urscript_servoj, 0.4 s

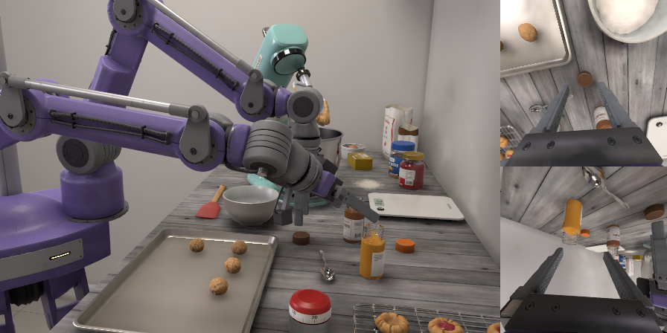R joints -41 64 94 45 54 -66, 528 495 129, 1 82 -58, -100 1 0, 80. L joints 41 24 121 4 86 -2, 369 508 66, 0 -1 -100, -63 78 0, 58. Torso joints 320. Camera 1082 -109 421, -80 54 -26, 56 83 0
servoj([-0.7190, 1.1163, 1.6348, 0.7872, 0.9459, -1.1545]) # right
rq_move(0) # right
servoj([0.7105, 0.4117, 2.1053, 0.0641, 1.5076, -0.0326]) # left
rq_move(70) # left
set_torso([0.320])

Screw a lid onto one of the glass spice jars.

servoj([-0.7190, 1.1142, 1.6360, 0.7869, 0.9457, -1.1542]) # right
servoj([0.7085, 0.4606, 2.1924, 0.0618, 1.4985, -0.0217]) # left
